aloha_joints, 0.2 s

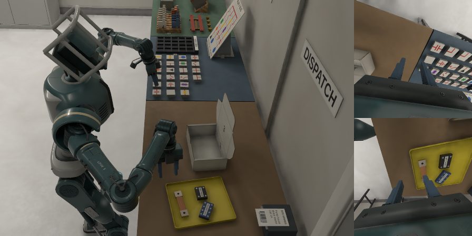R joints 76 60 -70 123 -99 110 -38, 379 -278 1043, 3 -20 -98, 99 15 0, 52. L joints 66 80 -53 133 -95 93 -129, 366 309 1077, 25 -1 -97, 0 100 0, 40. Torso joints 453. Base. Camera 284 -1185 2125, 10 75 -66, 99 -10 3
[1.148, 1.388, -0.919, 2.320, -1.663, 1.631, -2.253, 0.36, 1.322, 1.044, -1.215, 2.153, -1.723, 1.920, -0.668, 0.47, 0.453, 0.000, 0.000, 0.000]

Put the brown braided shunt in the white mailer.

[1.148, 1.392, -0.919, 2.322, -1.661, 1.628, -2.254, 0.36, 1.323, 1.044, -1.215, 2.156, -1.722, 1.921, -0.665, 0.47, 0.453, 0.026, -0.026, -0.003]
